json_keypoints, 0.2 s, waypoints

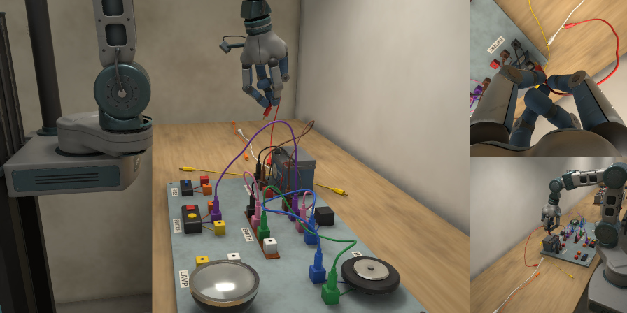R 504 -77 1066, 25 11 -96, 96 12 27, 0, tips 0 -20 157, 10 0 157, 0 -23 109, -10 0 157. Base. Camera 250 -1026 1247, 16 93 -32, 99 -17 1
{"arm": {"points": [474.1, -91.0, 1181.2, 494.8, -78.6, 1063.3, 514.0, -76.2, 1068.6], "thumb": [0.0, -20.0, 157.4], "index": [10.4, 0.0, 157.3], "middle": [0.0, -22.8, 109.5], "ring": [-9.6, 0.0, 157.2]}, "base": [0.0, 0.0, 0.000]}

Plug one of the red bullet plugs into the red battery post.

{"arm": {"points": [452.9, -147.6, 1166.0, 478.8, -136.8, 1048.8, 497.4, -132.0, 1055.1], "thumb": [0.0, -19.3, 157.3], "index": [7.6, 0.0, 155.9], "middle": [0.0, -23.2, 109.8], "ring": [-7.2, 0.0, 156.1]}}
